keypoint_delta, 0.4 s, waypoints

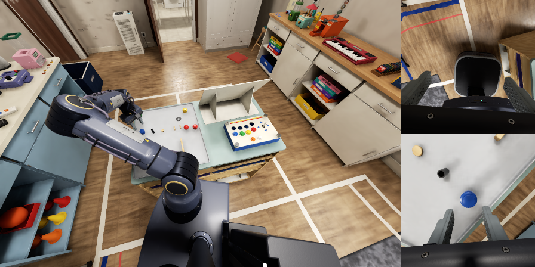R -382 665 502, 0 100 0, -56 0 -83, 42. L -465 377 -148, 0 100 0, 12 0 99, 110. Base. Head -83 57. Camera 754, 0 83 55, 100 0 0

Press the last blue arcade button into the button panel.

R501508499501501501500501502 L500500500 B501500500 E501500
